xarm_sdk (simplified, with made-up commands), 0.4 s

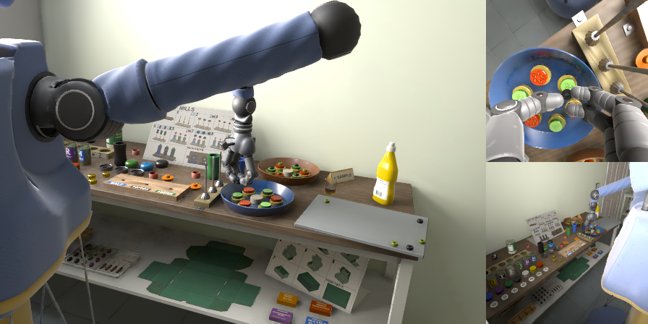R 492 -541 71, 0 0 -100, 74 67 0, 7, tips 0 -17 158, 15 15 160, -15 9 159. Base. Camera -792 -679 577, 94 10 -32, 12 -99 5
arm.set_servo_cartesian([492.4, -540.8, 71.3, 179.8, -0.1, 132.3])
arm.set_gripper_position(38)
arm.move_thumb(0.0, -17.2, 158.2)
arm.move_index(15.2, 14.9, 160.2)
arm.move_middle(-15.2, 9.4, 159.0)
base.move(0.0, 0.0, 0.0)

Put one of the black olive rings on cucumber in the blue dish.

arm.set_servo_cartesian([494.6, -540.2, 54.9, 179.8, -0.1, 132.4])
arm.set_gripper_position(26)
arm.move_thumb(0.0, -15.9, 157.4)
arm.move_index(15.2, 13.6, 160.1)
arm.move_middle(-15.2, 9.3, 159.1)
